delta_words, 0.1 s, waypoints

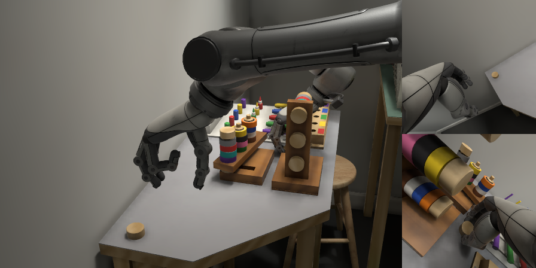R 221 542 1048, 0 100 0, -99 0 15, 30, tips 15 28 134, 26 74 135, 6 73 135, -11 44 68. L -56 350 592, 0 100 0, 97 0 -24, 53, tips 13 -16 134, 26 -85 136, 7 -85 136, -11 -43 71. Base. Camera 558, -2 42 91, 100 5 0

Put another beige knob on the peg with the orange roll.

R left 9 up 30 tipaway 0 close 14t501515496i499492498m500493498r500500499 L right 0 tipaway 0 open 1i500501500m500501500r500500500 B501500500
